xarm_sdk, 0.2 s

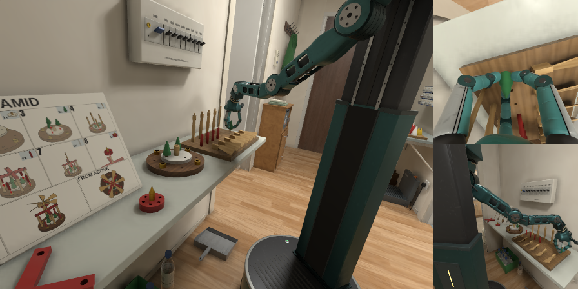R 152 -593 818, 0 0 -100, 9 100 0, 22, tips 0 -19 151, 17 10 151, -16 10 151. Base. Camera 736 501 1112, -40 -86 -32, -92 39 9
arm.set_servo_cartesian([151.6, -593.5, 818.4, -179.9, 0.1, 174.8])
arm.set_gripper_position(125)
arm.move_thumb(0.0, -18.9, 151.2)
arm.move_index(16.9, 9.8, 151.1)
arm.move_middle(-16.5, 9.5, 151.1)
base.move(0.0, 0.0, 0.0)

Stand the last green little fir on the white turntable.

arm.set_servo_cartesian([161.1, -583.2, 844.2, -179.9, 0.1, 174.8])
arm.set_gripper_position(39)
arm.move_thumb(0.0, -1.9, 142.2)
arm.move_index(-5.0, -3.2, 137.1)
arm.move_middle(6.6, -3.5, 137.0)
